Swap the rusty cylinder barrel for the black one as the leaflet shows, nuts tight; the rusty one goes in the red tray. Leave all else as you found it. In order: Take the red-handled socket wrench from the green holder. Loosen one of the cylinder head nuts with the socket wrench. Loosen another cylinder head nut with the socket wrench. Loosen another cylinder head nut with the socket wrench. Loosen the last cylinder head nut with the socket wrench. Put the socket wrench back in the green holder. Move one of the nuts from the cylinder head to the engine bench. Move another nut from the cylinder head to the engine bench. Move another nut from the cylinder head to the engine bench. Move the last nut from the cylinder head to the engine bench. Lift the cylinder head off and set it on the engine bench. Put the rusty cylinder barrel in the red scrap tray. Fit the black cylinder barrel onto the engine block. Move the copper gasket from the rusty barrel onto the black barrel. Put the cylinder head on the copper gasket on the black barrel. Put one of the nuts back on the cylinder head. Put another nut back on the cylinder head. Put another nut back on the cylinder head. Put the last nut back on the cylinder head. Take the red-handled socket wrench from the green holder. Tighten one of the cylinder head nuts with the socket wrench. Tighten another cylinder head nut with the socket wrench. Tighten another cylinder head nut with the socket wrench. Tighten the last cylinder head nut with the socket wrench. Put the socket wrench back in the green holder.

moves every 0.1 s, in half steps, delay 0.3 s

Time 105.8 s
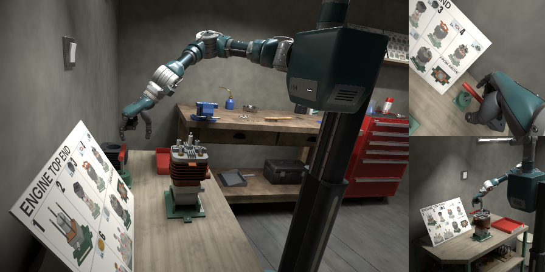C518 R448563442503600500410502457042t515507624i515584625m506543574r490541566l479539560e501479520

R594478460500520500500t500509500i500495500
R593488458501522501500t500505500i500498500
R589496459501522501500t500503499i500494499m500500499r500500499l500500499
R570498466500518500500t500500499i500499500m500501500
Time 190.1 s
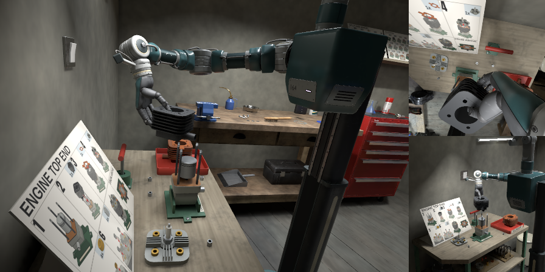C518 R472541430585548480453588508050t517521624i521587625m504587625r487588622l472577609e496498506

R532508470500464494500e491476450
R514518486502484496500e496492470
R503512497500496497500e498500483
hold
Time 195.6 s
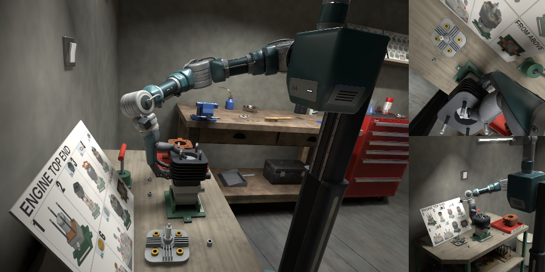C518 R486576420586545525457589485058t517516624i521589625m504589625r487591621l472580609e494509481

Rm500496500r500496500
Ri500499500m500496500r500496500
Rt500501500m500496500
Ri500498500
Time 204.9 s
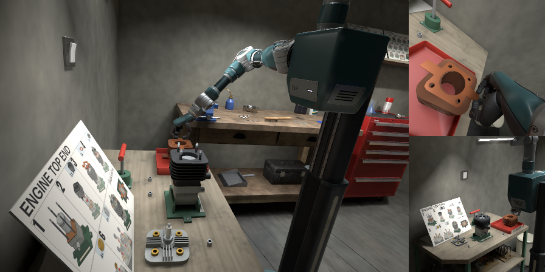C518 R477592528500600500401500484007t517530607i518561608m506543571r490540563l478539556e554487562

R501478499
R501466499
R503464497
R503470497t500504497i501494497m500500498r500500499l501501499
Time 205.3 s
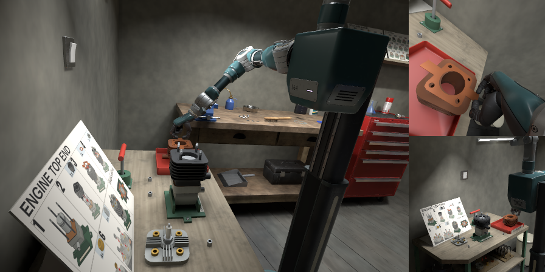C518 R477592528500600500401500484007t518530607i518561609m506543570r490541562l478539556e554487562

R501480499
R503490497
hold
hold
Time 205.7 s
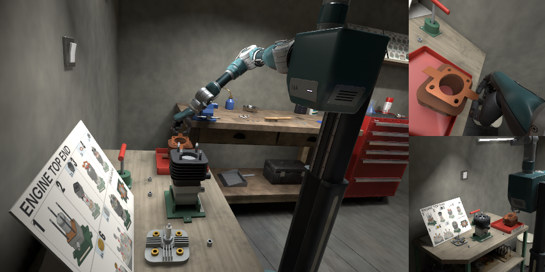C518 R477585528500600500401500484007t518530607i518561609m506543569r490541561l479540556e558484563

hold
R505494487500510500500
R508486470499522499500
R511474442497538500500
R513464421497554500500
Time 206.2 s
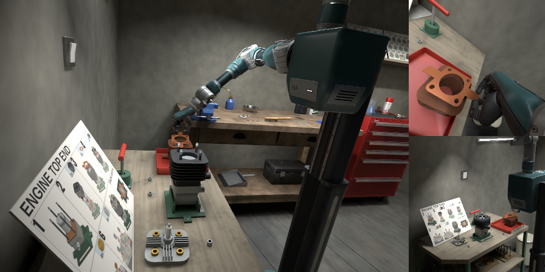C518 R477584528500600500401500485007t518530607i518561609m506543568r490541561l479540555e558484563

R513456404497566503500
R515454397497572503500
R516452396497574503500e399536461
R516452396497574503500
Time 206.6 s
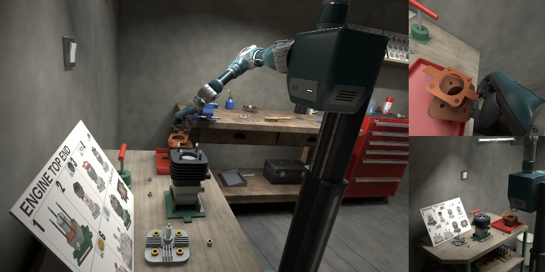C518 R479579516500600498401500516007t518530607i518561609m506543568r490541561l479540555e553487562

R516452396499574501500
R519456396499574501500
R519456393499574501500e374528388
R519460390500576503500e375502370
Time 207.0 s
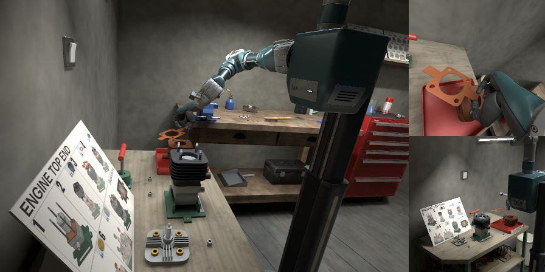C518 R482569495495600496423499563007t518530607i518561609m506543568r490541561l479540555e529495551

R519466387500578503500e381462353
R519472387503580503500e400444349
R519480387503580503500t499503498i501495497m500500501e424444348
R521488386503582503500e446450357
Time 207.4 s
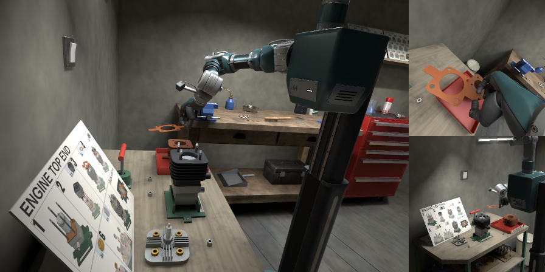C518 R485561476492600497460499592007t518530607i518561609m506543568r490541561l479540555e510498532

R521494386501582504500e463448361
R519496384501584504500
R518500383501584504500
R518502383500582503500
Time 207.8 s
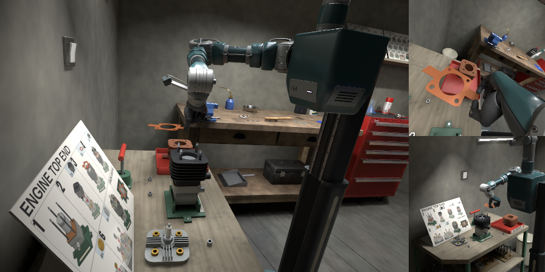C518 R490557450489599506522497597007t518530607i518561609m506543568r490541561l479540555e492485494

R517502382500582503500
R517502384501580501500
R515502400501570501500
R513504421501554501500e508448431
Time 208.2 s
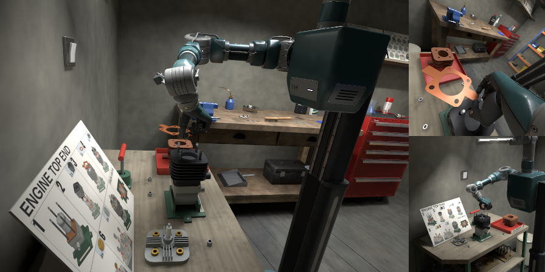C518 R493556427491599514572497569007t518530607i518561608m506543569r490541561l479540555e491489474

R510514449500534500500e507456449
R502520473499520501500e505492476
R503520489e502522493
hold
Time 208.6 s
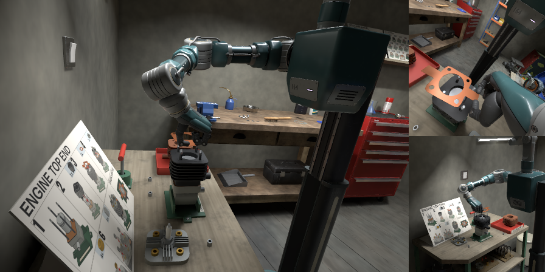C518 R496557409498598519595496532007t518530607i518561608m506543569r490541561l479540555e493485461

R501500499
R503498500499500501500
hold
hold
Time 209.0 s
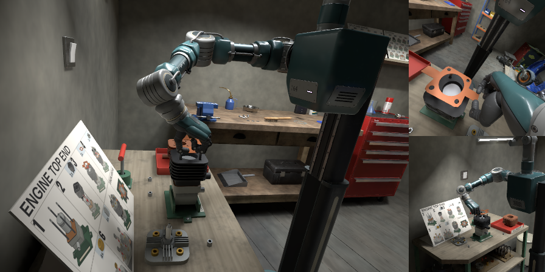C518 R496560406499598518596496526007t518530607i518561608m506543569r490541561l479540555e493487460

hold
hold
hold
hold
hold
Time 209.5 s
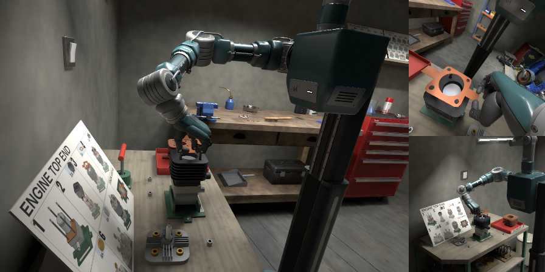C518 R496560407499598518596496526007t518530607i518561608m506543569r490541561l479540555e493487461

R507502493500502503500
R512502489498504504500
R510502490
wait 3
R504500499
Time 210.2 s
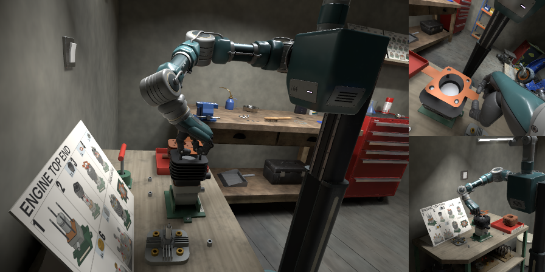C518 R497561405497599517597498525007t518530607i518561608m506543569r490541561l479540555e493487460

R504504499
R504506499
R501508499
R501508499
R503508500
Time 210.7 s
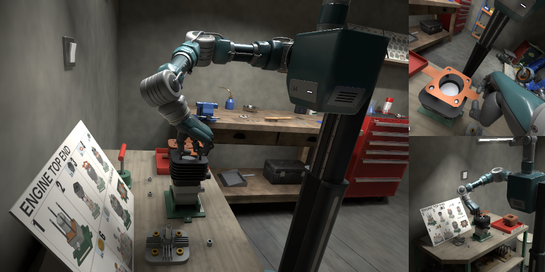C518 R498562405498599517597498525007t518530607i518561608m506543569r490541561l479540555e493488460

hold
hold
hold
R503504500
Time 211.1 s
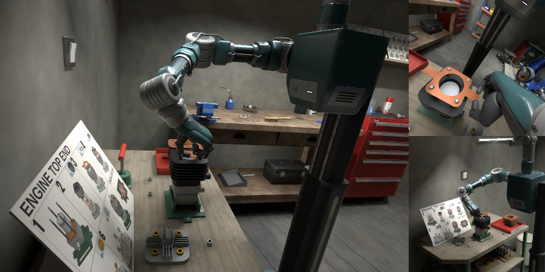C518 R498563405497599517597498525007t518530607i518561608m506543569r490541561l479540555e493489460

R503510500497500500500
R503516500
R503520500500500500500
R503520497
R503520497
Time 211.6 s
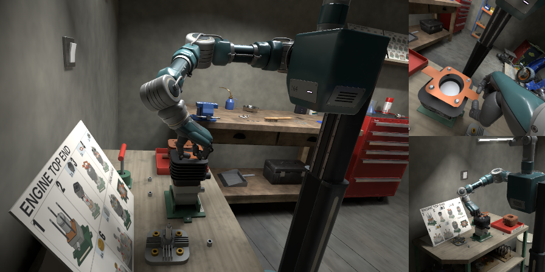C518 R498565405498599516597498525007t518530607i518561608m506543569r490541561l479540555e493490461

R501516499
R503510500
hold
R503502500
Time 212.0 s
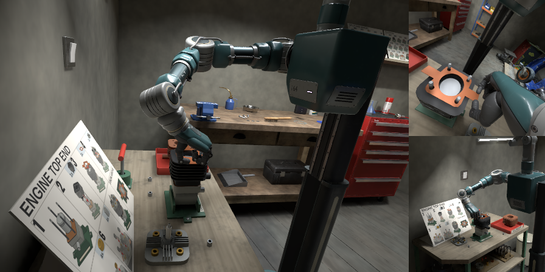C518 R498569405498599516597498525007t518530607i518561608m506543569r490541561l479540555e493492459

hold
hold
Rt500502499i500497500
Rt500500501i500499500
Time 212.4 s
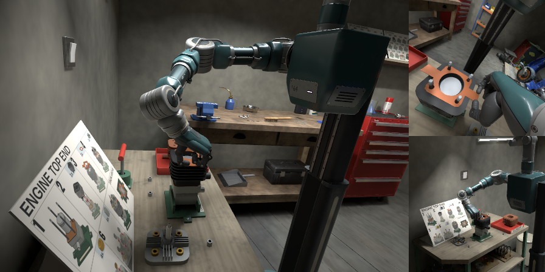C518 R498570405498599516597498525007t518531607i518562608m506543569r490541561l479540555e494493459

Rt500499500i500501500
Rt500498500i500502500
Rt500497501i500503500
Rt500496501i500503500
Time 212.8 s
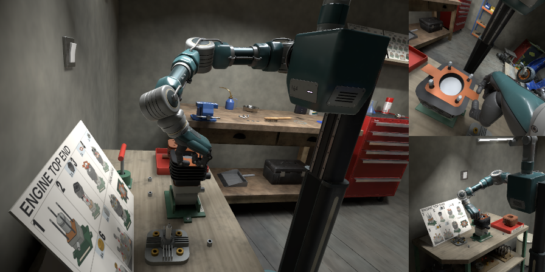C518 R498570405498599516597498525007t518530607i518562608m506543569r490541561l479540555e494493459

Rt499492500i499509500m500500502r500500502l500500502
Rt499494499m500500504
Rt499497499i499505500m500500504
Ri499501499m500500503r500500502l500500502
